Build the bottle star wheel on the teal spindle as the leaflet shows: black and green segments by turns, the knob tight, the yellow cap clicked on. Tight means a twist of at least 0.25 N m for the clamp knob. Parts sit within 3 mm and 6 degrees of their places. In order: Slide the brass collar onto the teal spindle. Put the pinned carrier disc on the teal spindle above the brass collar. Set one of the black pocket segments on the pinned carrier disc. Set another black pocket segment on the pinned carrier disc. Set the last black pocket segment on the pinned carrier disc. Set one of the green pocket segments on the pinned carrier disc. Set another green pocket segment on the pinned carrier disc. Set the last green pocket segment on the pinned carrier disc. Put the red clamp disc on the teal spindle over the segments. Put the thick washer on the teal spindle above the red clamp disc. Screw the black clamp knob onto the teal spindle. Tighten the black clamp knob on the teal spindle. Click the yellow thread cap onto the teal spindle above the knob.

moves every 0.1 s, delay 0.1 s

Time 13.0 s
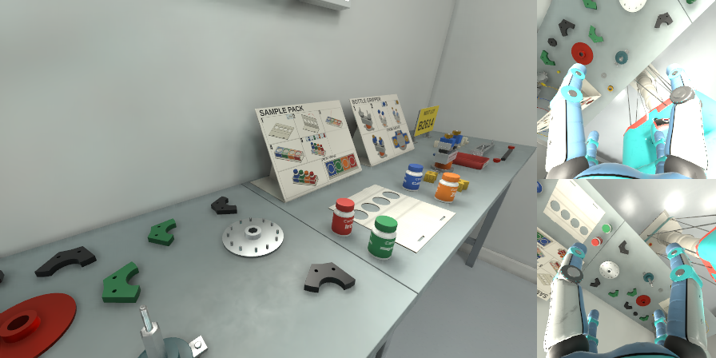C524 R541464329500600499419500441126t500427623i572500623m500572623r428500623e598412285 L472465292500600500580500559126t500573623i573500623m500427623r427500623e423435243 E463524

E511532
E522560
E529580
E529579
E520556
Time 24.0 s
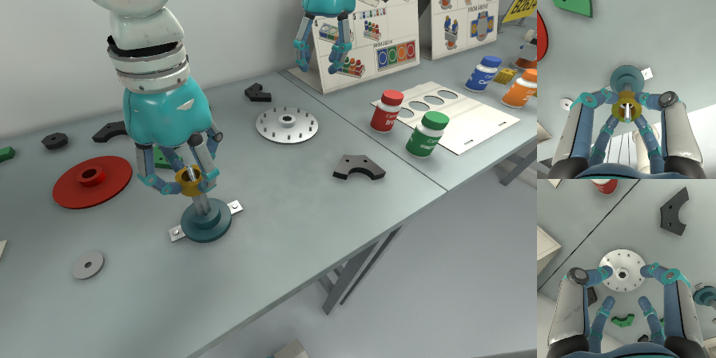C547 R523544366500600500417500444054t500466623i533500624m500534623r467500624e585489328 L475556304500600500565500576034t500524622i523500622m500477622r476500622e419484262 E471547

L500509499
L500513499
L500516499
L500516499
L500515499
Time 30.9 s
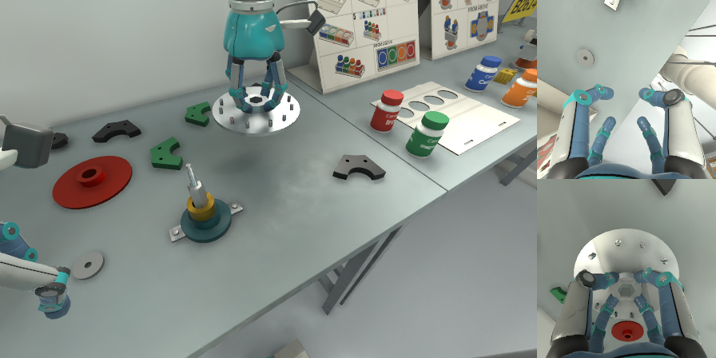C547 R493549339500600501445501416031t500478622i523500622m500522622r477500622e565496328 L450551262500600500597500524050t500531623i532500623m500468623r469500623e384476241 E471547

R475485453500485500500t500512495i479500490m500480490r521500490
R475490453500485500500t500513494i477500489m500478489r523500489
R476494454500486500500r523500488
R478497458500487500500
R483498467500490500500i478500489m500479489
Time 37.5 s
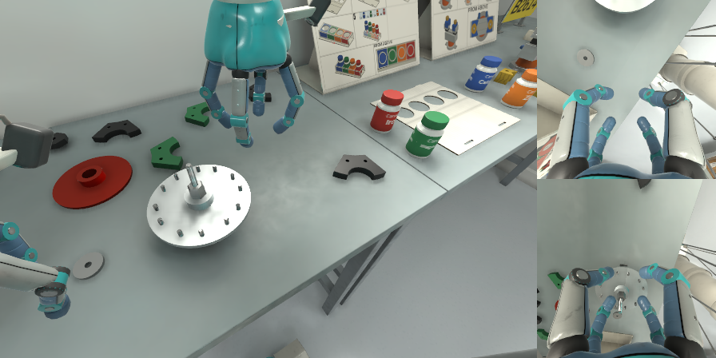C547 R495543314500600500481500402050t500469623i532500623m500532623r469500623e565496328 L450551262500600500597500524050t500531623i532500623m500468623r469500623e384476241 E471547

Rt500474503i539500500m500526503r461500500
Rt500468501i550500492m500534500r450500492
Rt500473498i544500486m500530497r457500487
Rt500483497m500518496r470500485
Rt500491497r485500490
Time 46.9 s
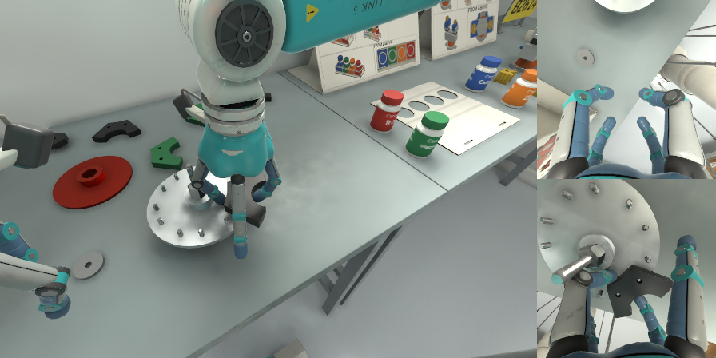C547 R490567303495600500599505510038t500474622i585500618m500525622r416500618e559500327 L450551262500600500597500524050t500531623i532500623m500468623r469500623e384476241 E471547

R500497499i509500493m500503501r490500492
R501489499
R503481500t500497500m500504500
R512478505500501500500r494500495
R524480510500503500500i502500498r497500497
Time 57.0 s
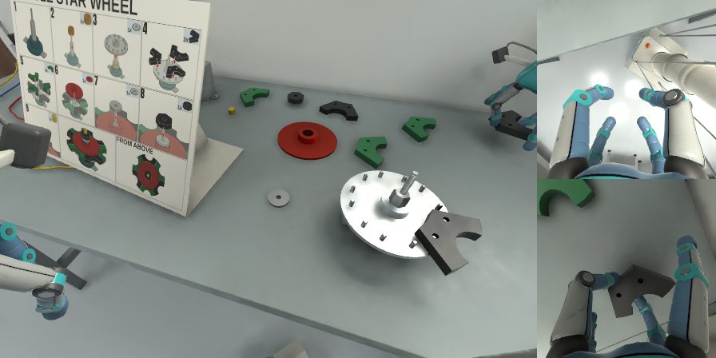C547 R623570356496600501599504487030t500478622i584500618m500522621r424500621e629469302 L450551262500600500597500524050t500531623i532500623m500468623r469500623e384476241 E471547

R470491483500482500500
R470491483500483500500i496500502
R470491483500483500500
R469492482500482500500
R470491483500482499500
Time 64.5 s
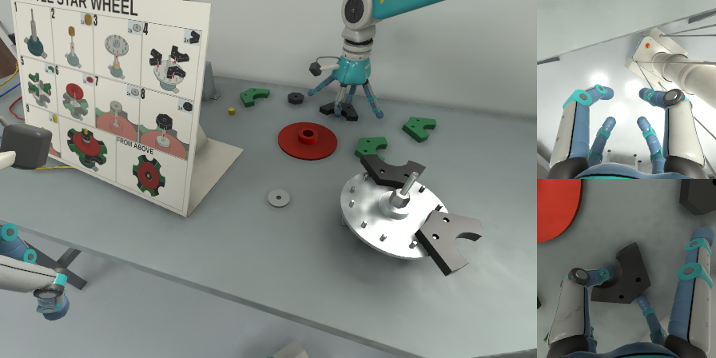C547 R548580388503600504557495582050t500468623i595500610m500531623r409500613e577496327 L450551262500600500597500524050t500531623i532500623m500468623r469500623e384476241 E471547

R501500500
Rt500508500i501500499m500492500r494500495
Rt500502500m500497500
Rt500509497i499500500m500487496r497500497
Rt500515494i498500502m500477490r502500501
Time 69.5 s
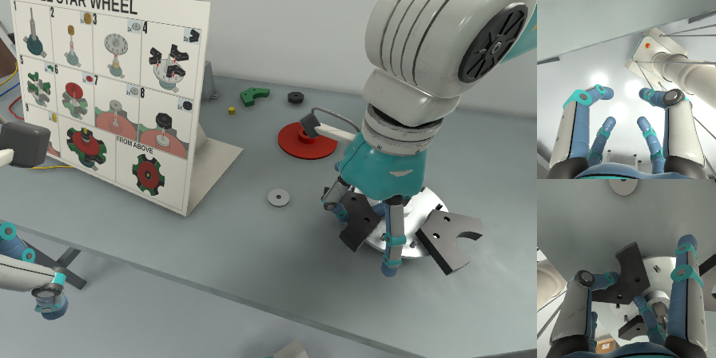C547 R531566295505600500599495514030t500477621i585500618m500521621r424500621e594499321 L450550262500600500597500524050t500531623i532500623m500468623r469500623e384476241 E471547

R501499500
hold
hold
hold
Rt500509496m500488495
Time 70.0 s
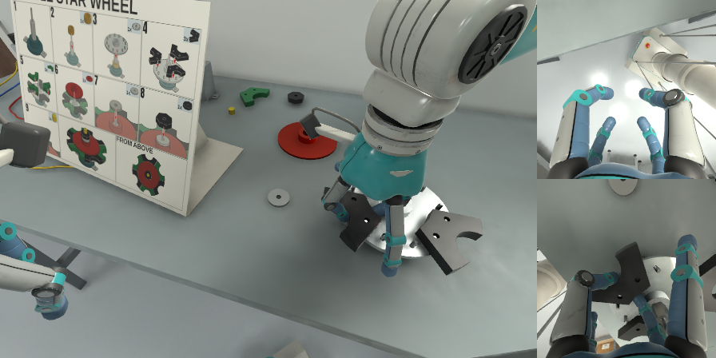C547 R531566296505600500599495514030t500477621i585500618m500520621r424500621e594499321 L450550262500600500597500524050t500531623i532500623m500468623r469500623e384476241 E471547

Rt500501500m500499500
Rt500498500m500501500
Rt500497500m500502500
Rm500502500
Ri501500500m500503500r499500499
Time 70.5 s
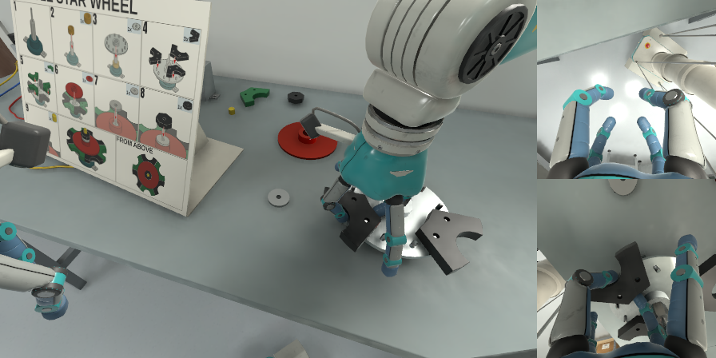C547 R531566296505600501599495514035t500474622i585500618m500523621r424500621e594499321 L450550262500600500597500524050t500531623i532500623m500468623r469500623e384476241 E471547

Ri502500499r496500498
Rt500498501i505500496m500504501r488500494
Ri504500497m500504501r488500494
Ri506500495m500504501r491500495
R500494499i504500497m500504501
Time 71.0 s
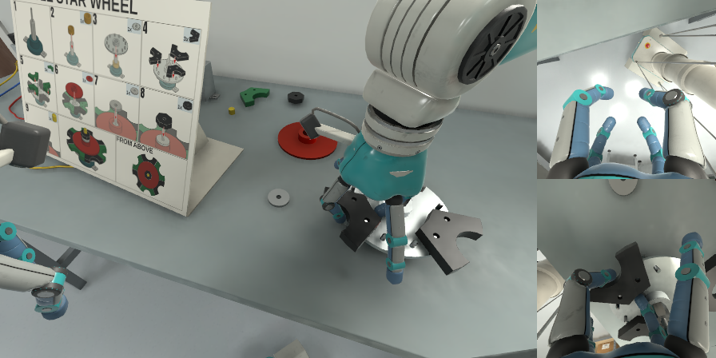C547 R531566296505600500599495514040t500472622i588500615m500526622r415500617e594499321 L450550262500600500597500524050t500531623i532500623m500468623r469500623e384476241 E471547

R500484499
R500472501t500498500i502500499m500504500r498500499
R500460502t500497500i502500498m500503500r495500497
R501454508500502500500i503500498r495500496
R501454516500504500500i503500497r496500496
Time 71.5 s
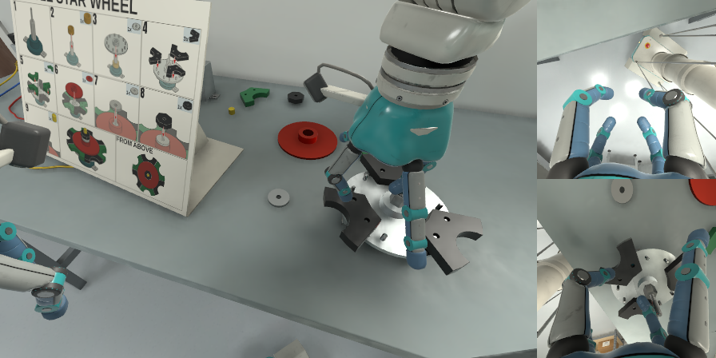C547 R531552296505600501599495513048t500470623i592500612m500531623r408500612e594493324 L450550262500600500597500524050t500531623i532500623m500468623r469500623e384476241 E471547

R501461528501505501500t500499501
R501474539501507501500r498500498
R501490546500509501500i502500498r496500496e513478498
R501503549500510501500i501500499e511490497
R503511549501510501500e509500496
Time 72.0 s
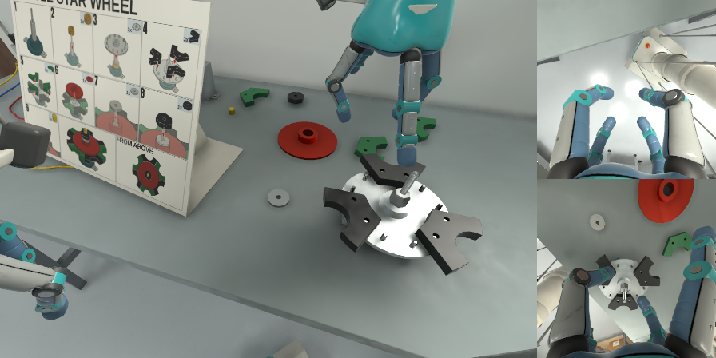C547 R531539313504600501600496502050t500469623i595500609m500531623r409500613e600478325 L450550262500600500597500524050t500531623i532500623m500468623r469500623e384476241 E471547

R506516547501510502500e507503496
R510519545501510502500
R516520543501510501500
R522520540501510501500
R528521536501511502500
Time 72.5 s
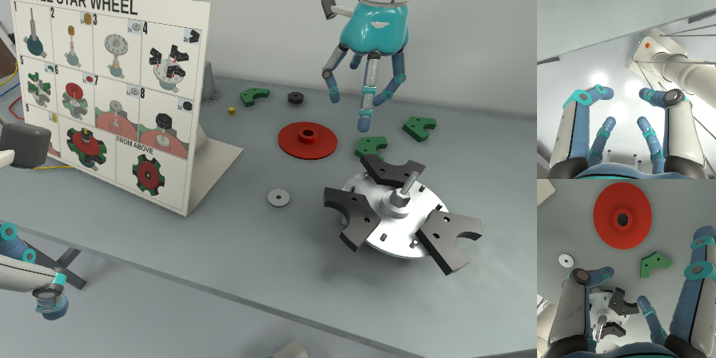C547 R537549342501600501598499481050t500469623i596500609m500531623r408500612e603479323 L450551262500600500597500524050t500531623i532500623m500468623r469500623e384476241 E471547

R533520532501511502500
R537520528501510502500
R540519524501510502500
R542519520501510502500
R545518518500510501500
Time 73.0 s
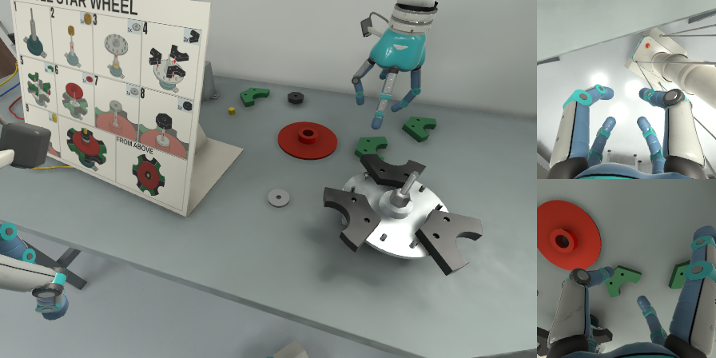C547 R556561358498600502592503461050t500469623i596500609m500531623r408500612e610481318 L450551262500600500597500524050t500531623i532500623m500468623r469500623e384476241 E471547

R546518515500509501500
R545517513501509501500
R542516512501509502500
R535513510500507501500
R526508507500505501500
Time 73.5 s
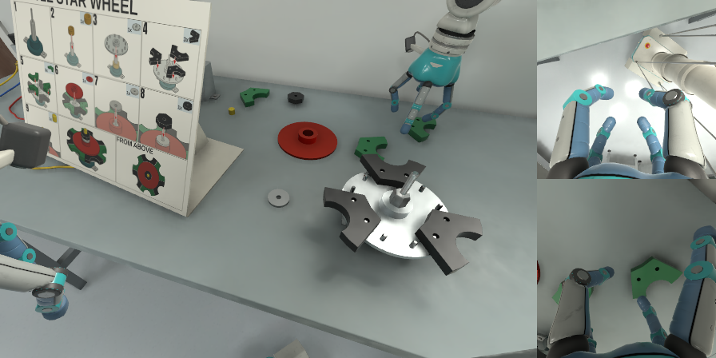C547 R580571366496600503584505446050t500469623i596500609m500531623r408500612e617482313 L450551262500600500597500524050t500531623i532500623m500468623r469500623e384476241 E471547

R514504504
R506501501500501500500
hold
hold
hold
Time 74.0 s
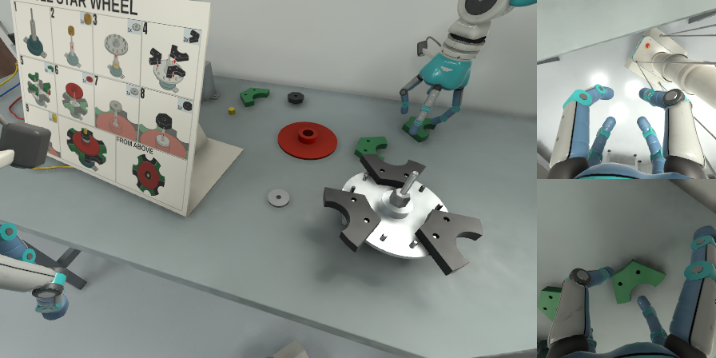C547 R585573368495600503582505443050t500469623i596500609m500531623r408500612e618483312 L450551262500600500597500524050t500531623i532500623m500468623r469500623e384476241 E471547

hold
R500506499
R500513499
R500515499
R500512500
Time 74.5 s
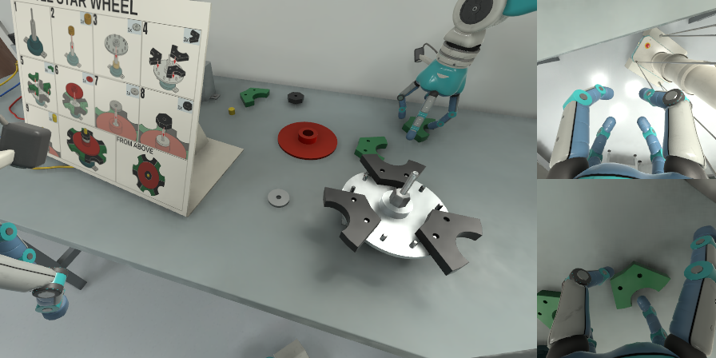C547 R585577368495600503582505443050t500469623i596500608m500531623r408500612e617485312 L450551262500600500597500524050t500531623i532500623m500468623r469500623e384476241 E471547

R500507499
hold
R501499499500501500500
Rt500505500m500497501
Rt500506500m500490501
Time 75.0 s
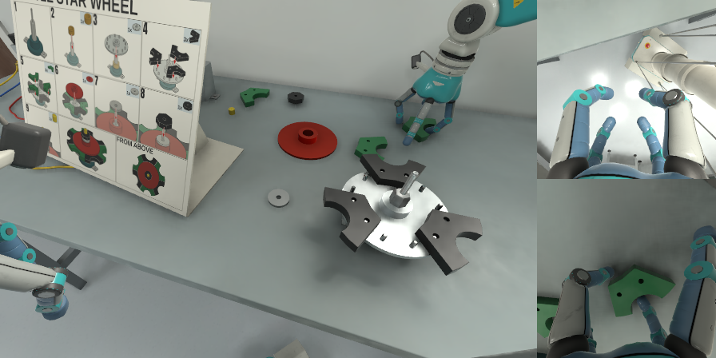C547 R585580368496600503582505443049t500469623i596500608m500531622r408500612e616487312 L450551262500600500597500524050t500531623i532500623m500468623r469500623e384476241 E471547

Rt500506500
Rt500506500m500495500
Rt500502499m500498499
Rt500507497i499500501m500491496r497500497
Rt500512494i496500503m500482492r499500499
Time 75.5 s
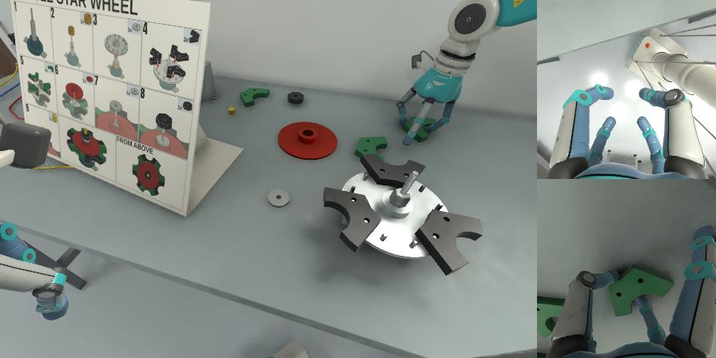C547 R585580368496600503582505443034t500476623i596500609m500524623r408500612e616487312 L450551262500600500597500524050t500531623i532500623m500468623r469500623e384476241 E471547

Rt500517492i495500504m500475487r502500502
Rt500513494i495500504m500481491r504500503
Rt500508497i495500504m500489495r504500503
Ri495500504m500489496r504500503
Ri494500504r504500502
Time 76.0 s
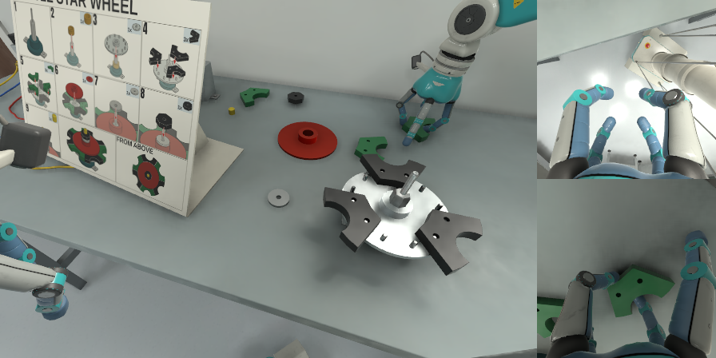C547 R585580368495600503582505443031t500477622i590500614m500522622r412500616e616487312 L450551262500600500597500524050t500531623i532500623m500468623r469500623e384476241 E471547

Ri494500504r502500501
R500497500t500508497i494500503r502500501
R500488500i494500503r504500502
R500479499500499500500i494500503r505500503
R497477495501493499500
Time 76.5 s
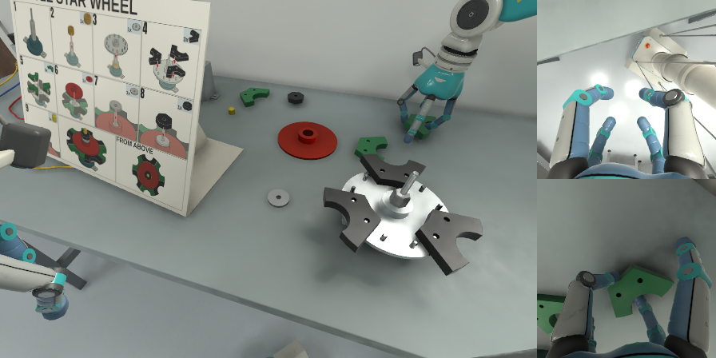C547 R585577368496600503582505443031t500477622i581500619m500522623r418500619e616486312 L450551262500600500597500524050t500531623i532500623m500468623r469500623e384476240 E471547

R493480491501487499500i497500502m500487495r504500502
R490486489500484499500t500510496i497500502m500485493r502500501
R489492488500482499500t500512495m500482492
R489494487500481499500t500513494i498500501m500480490r502500501
R490494487500481499500t500515493m500478489
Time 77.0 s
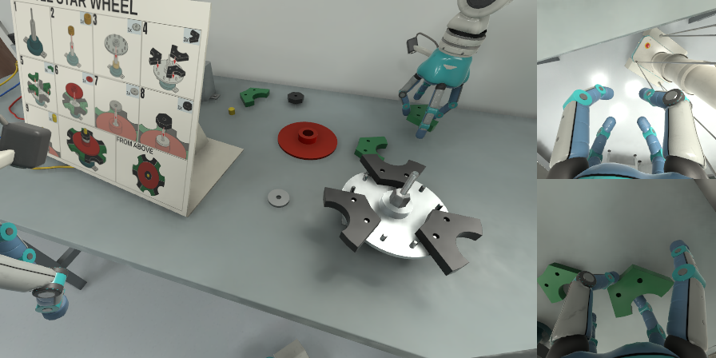C547 R580570363497600503594504467031t500478622i576500621m500522622r422500621e619480311 L450551262500600500597500524050t500531623i532500623m500468623r469500623e384476241 E471547

R489494487500481499500t500516493m500477488
R489494487500482500500
R489494487500482500500
R490495487500481499500
R489495488500481499500t500515493m500479489
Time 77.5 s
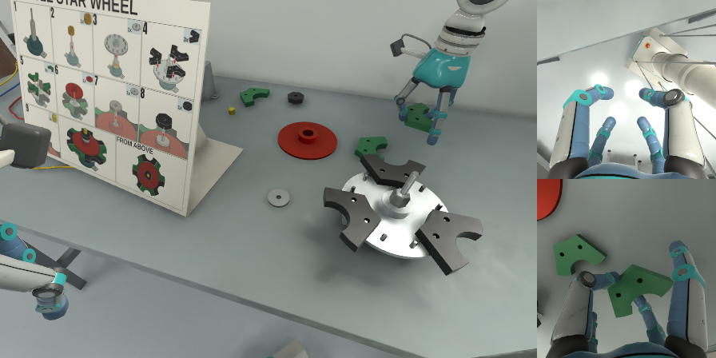C547 R574567356497600502600503502030t500478623i576500622m500521622r423500622e620478311 L450551262500600500597500524050t500531623i532500623m500468623r469500623e384476241 E471547

R489494487500481499500
R489494487500481499500
R489494488500482499500
R489494488499482499500e498494503
R490495487499481500500e497496503
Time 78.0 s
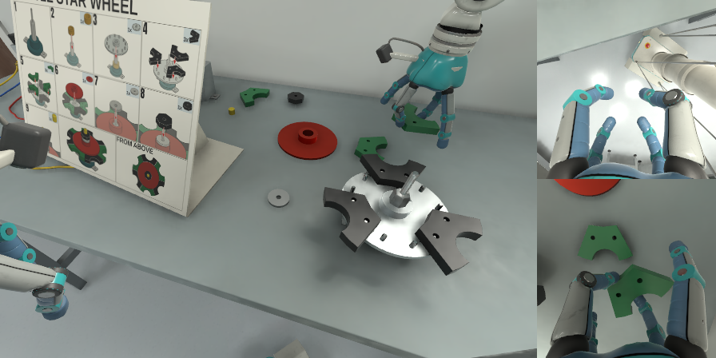C547 R568565349499600501593501537030t500478623i576500622m500521622r423500622e620476311 L450551262500600500597500524050t500531623i532500623m500468623r469500623e384476241 E471547

R490494487500481500500t500514494m500480490
R490494487500482499500
R489494487500482499500
R488495487500481500500
R489495487499481500500
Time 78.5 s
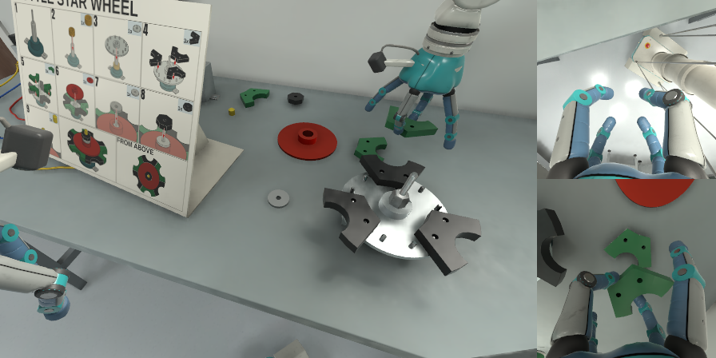C547 R562563342499600500574500567030t500478623i576500622m500521622r423500622e619475312 L450551262500600500597500524050t500531623i532500623m500468623r469500623e384476241 E471547

R489494487499481499500
R489494487500481499500
R489494487500482500500
R490494488499482500500
R490494488499481499500
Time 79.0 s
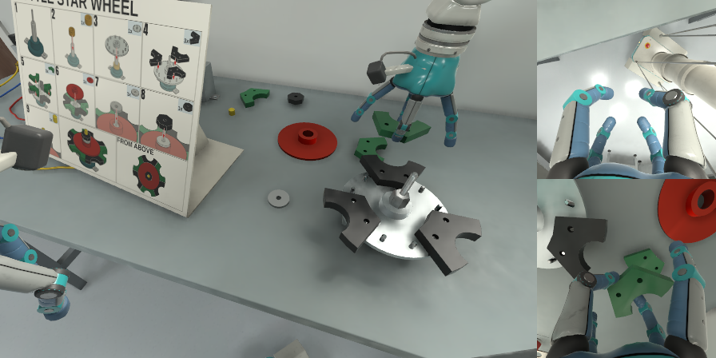C547 R556561335500600499545501589030t500478623i576500622m500521622r423500622e617476314 L450551262500600500597500524050t500531623i532500623m500468623r469500623e384476241 E471547

R489495487500481499500
R489495487500482500500
R489494487499482500500
R489494487499481500500
R490495487499481500500
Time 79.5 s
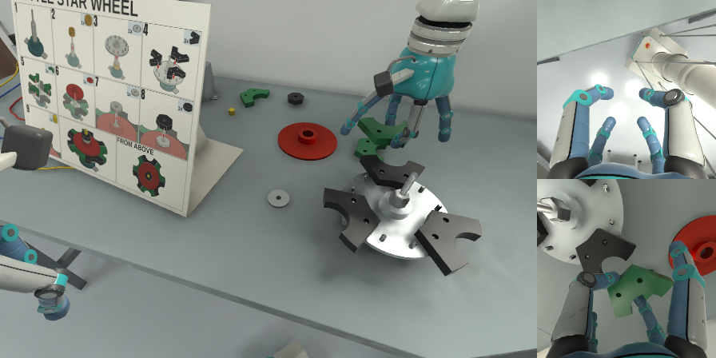C547 R550558329501600499511501599030t500478623i576500622m500521622r423500622e615477316 L450551262500600500597500524050t500531623i532500623m500468623r469500623e384476241 E471547

R489494487499481500500
R489494488500482499500
R490495487500482499500
R489496487499481500500
R489497488499481500500
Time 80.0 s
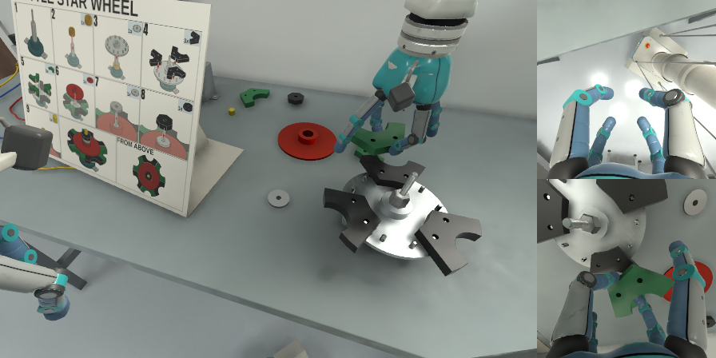C547 R544556322503600498475502597030t500478623i576500622m500521622r423500622e611478318 L450551262500600500597500524050t500531623i532500623m500468623r469500623e384476241 E471547

R490499488499481500500
R490501488499482500500
R490504488499482500500
R491506488499481500500
R492507489499482500500
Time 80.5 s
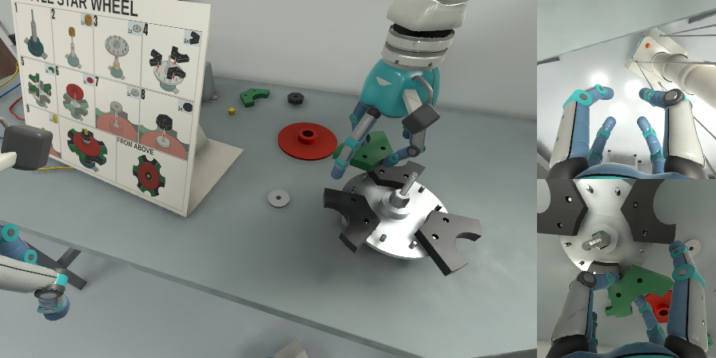C547 R539557316503600497446504584030t500478623i576500622m500521622r423500622e606482321 L450551262500600500597500524050t500531623i532500623m500468623r469500623e384476241 E471547

R492507490499484500500
R493505493499487500500
R496503495500492500500
R499500497500496500500
hold
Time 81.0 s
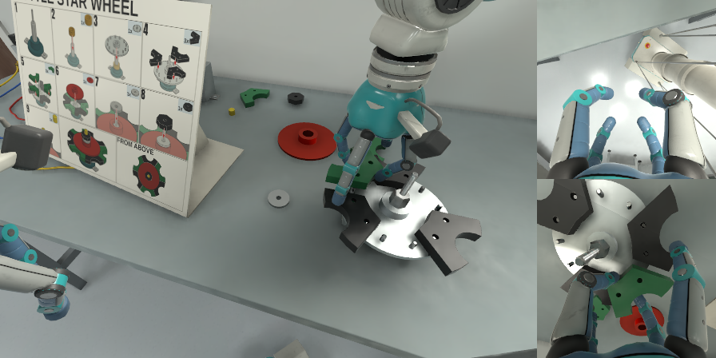C547 R535561312504600497425505566030t500478623i576500622m500521622r423500622e601486323 L450551262500600500597500524050t500531623i532500623m500468623r469500623e384476241 E471547

hold
R500499500
R500500500
R500503498
R500507497500501500500
R500508498
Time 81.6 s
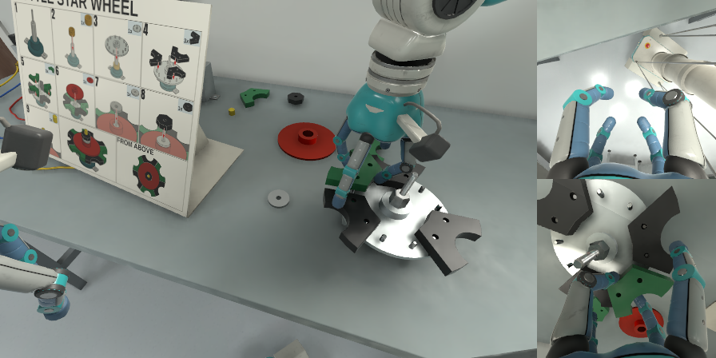C547 R535562311504600497425505566030t500478623i576500622m500521622r423500622e601486323 L450551262500600500597500524050t500531623i532500623m500468623r469500623e384476241 E471547

R501507499
R501506499
R500506499
hold
hold
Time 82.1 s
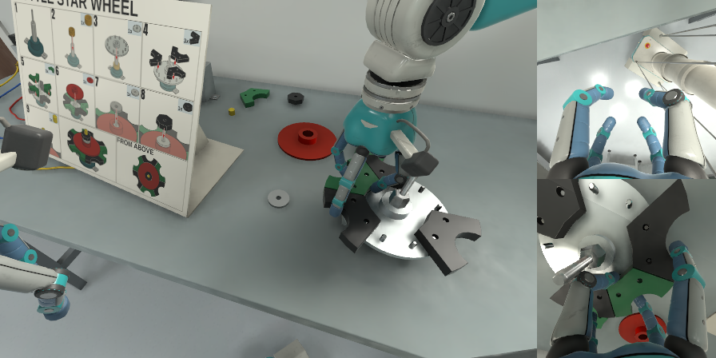C547 R535567311504600496425505566030t500478623i576500622m500521622r423500622e600489322 L450551262500600500597500524050t500531623i532500623m500468623r469500623e384476241 E471547

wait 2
Lt500502501i503500501m500498501r496500501
Lt500512503i516500503m500488503r484500503
Lt500525504i539500500m500474504r461500500
Lt500535500i550500492m500465500r450500492
Li542500487m500470497r458500487
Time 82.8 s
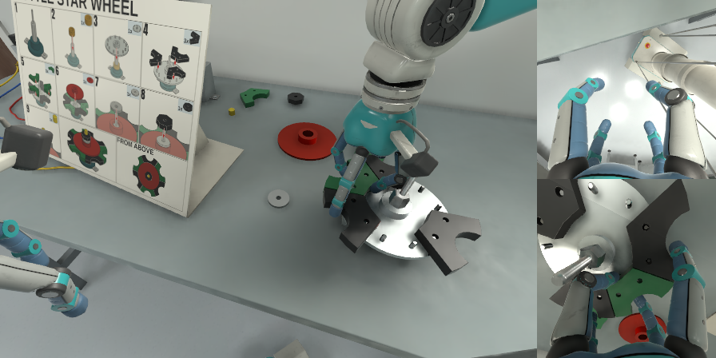C547 R535567311504600496425505566030t500478623i576500622m500521622r423500622e600489322 L450551262500600500597500524085t500549627i557500626m500451627r444500626e384476241 E471547

Lt500516497i529500485r471500485
Lt500507498
Li509500493r490500493
hold
Rt500507497m500490496 L500498499500498500500t500492500m500508500
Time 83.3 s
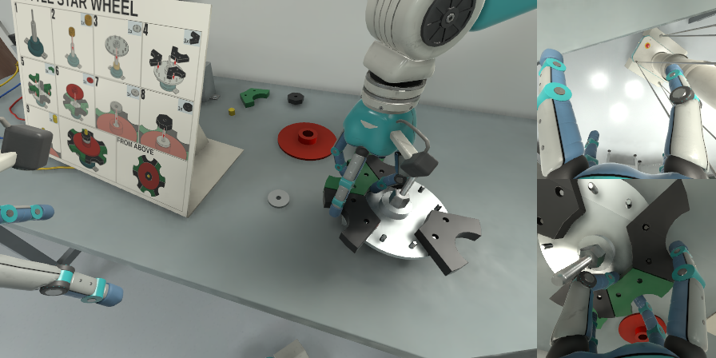C547 R535567311504600496425505566030t500478623i576500622m500521622r423500622e600489322 L450551262500600500597500524126t500572624i594500610m500428623r405500610e384476241 E471547

Rt500500499m500499500 L500496499500495500500t500488500m500512500
Rt500499500m500501500 L501494499500492500500t500489499m500511499
Rt500498500m500503500 L501492500500488500500t500492499m500510499
R501495500t500497500m500504500 L500491500500485500500t500494500m500510500
R501486500t500495500i506500497m500505500r494500497 L500490499500484500500t500495500m500505500
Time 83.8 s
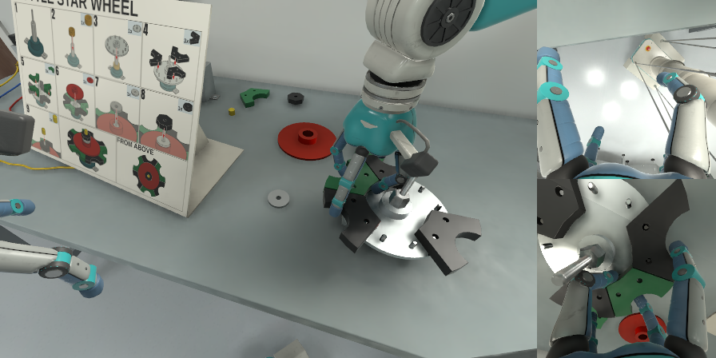C547 R535566311504600496425505566036t500475623i576500622m500524623r423500622e600489322 L450549262500600500592500539102t500558623i596500609m500443623r403500608e384476240 E471547

R505478502i512500494m500505500r489500493 L501489499500484500500t500495500m500504500
R515473505501500501500i512500493r486500491 L500490499500483500500t500503500m500505500r501500501
R527473509i511500493r487500491 L500490500500483500500t500498501i498500502m500514500r503500502
R536477513501501501500r491500493 L501490499500483500500t500498500i501500500m500501500r501500500
R540482515501501502500i506500495r494500495 L501489499500484500500t500493500i499500501m500505500r501500500
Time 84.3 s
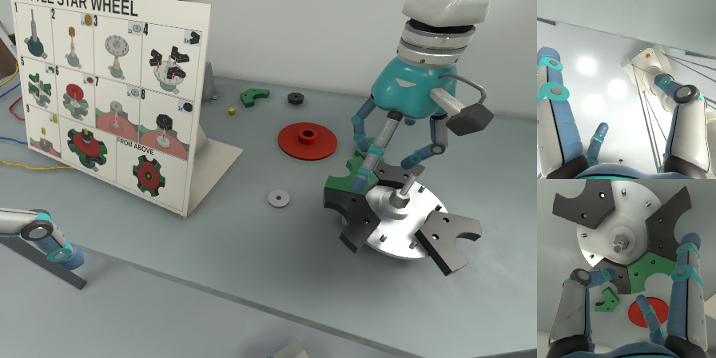C547 R543554315503600498425504566045t500471623i588500615m500529623r408500612e608479320 L450544262500600500575500566087t500555624i595500609m500454623r406500610e383475239 E471547

R539484514501501502500i503500497 L500490499500486500500t500498499i501500499m500494500r498500498
R532487512502501501500i503500497 L500492500500488500500m500495500r499500500
R522491508i504500497 L500494499500491501500i503500497r498500499
R513494504i504500497 L500496499500495501500
L501498500
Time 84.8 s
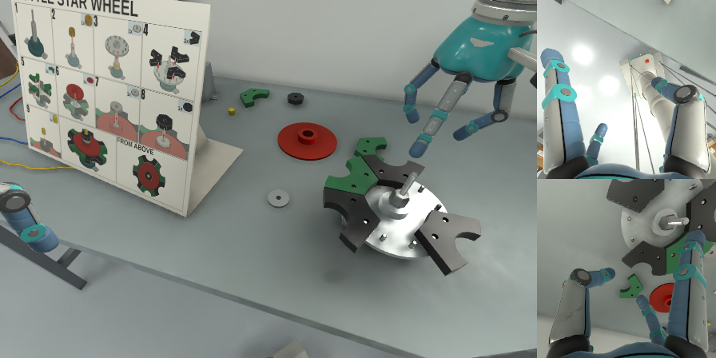C547 R560548321500600500426500568046t500471623i591500613m500529623r404500609e622463309 L450540262500600500559500581089t500551623i594500610m500449623r403500608e382474239 E471547

Ri503500497
R500499500i503500497
Ri503500497
B500500499
B500500494
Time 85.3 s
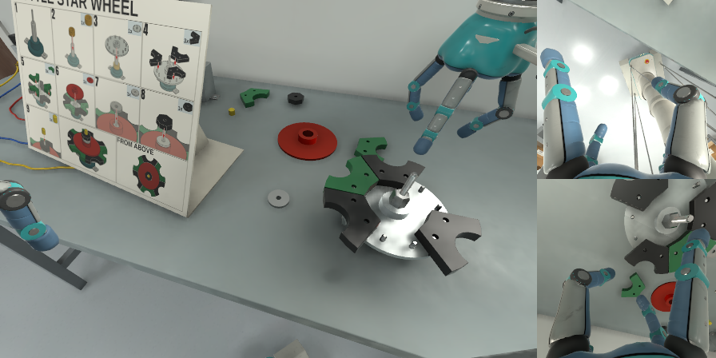C547 R560548321500600500426500568046t500471623i593500611m500529623r404500609e623462308 L450540262500600500558500581090t500551623i594500610m500449623r403500608e383474239 E471547

B499500487
B499500479
B499499472
R502499498 B499498466
B499497460
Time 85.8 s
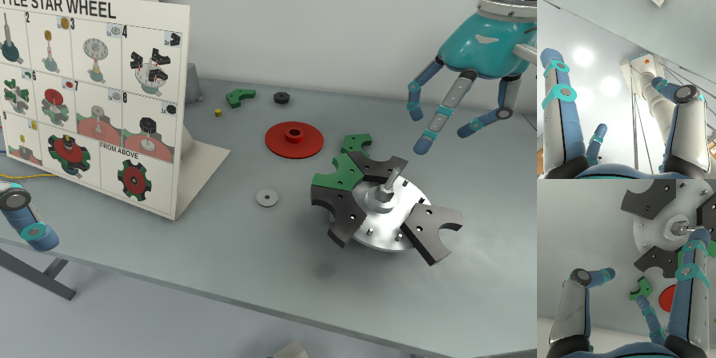C547 R560548321501600500426500568046t500471623i593500611m500529623r404500609e623462308 L450540262500600500558500581090t500551623i594500610m500449623r403500608e382474239 E471547

L500499501 B498497454
B498495449
B498494444
B497492439
B497491433
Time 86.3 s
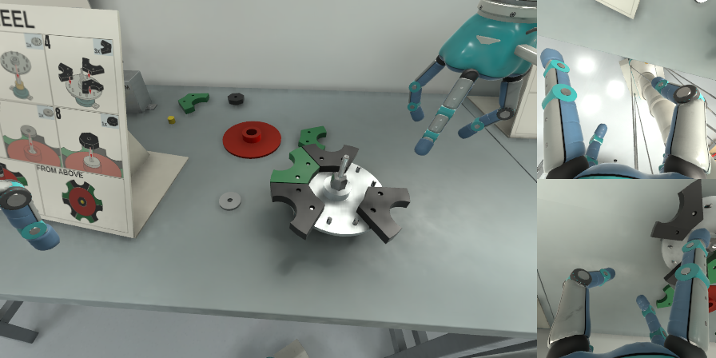C547 R561548321500600500426500568046t500471623i593500611m500529623r404500609e623461308 L450540262500600500558500581090t500551623i594500610m500449623r403500608e383474239 E471547

R501499500 L501499500 B497489429
B496487426
B495485425
B495483422
L500499500 B495480417
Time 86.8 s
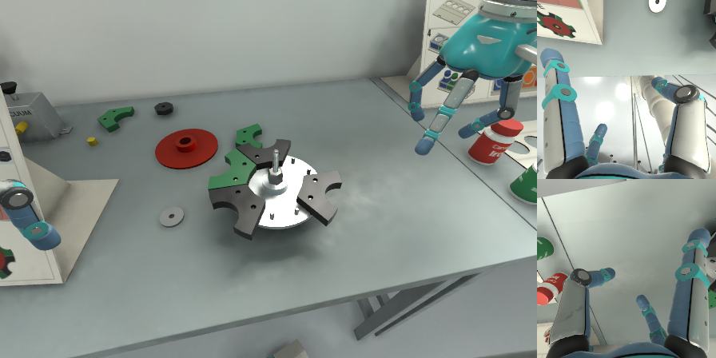C547 R561548321500600500426500568046t500471623i593500611m500529623r404500609e623461308 L450540262500600500558500581090t500551623i594500610m500449623r403500608e383474239 E471547

B494478417
B494475419
B495472419
R501499500 B494470421
B494467425
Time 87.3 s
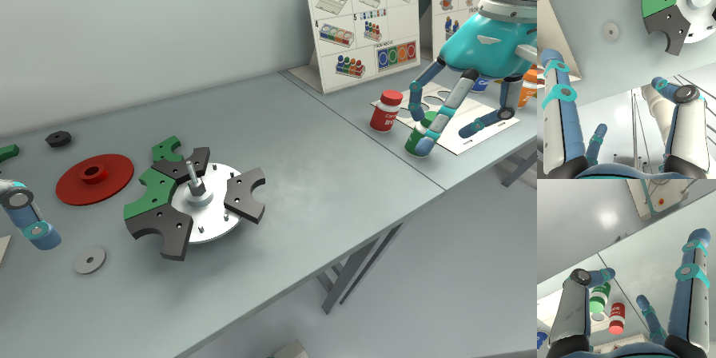C547 R561548321501600500426500568046t500471623i593500611m500529623r404500609e621461311 L450540262500600500558500581090t500551623i594500610m500449623r403500608e382474236 E471547

L500499499 B494465419
B495462417
R500499501500500501500 B497459421
B498458417
B501456423
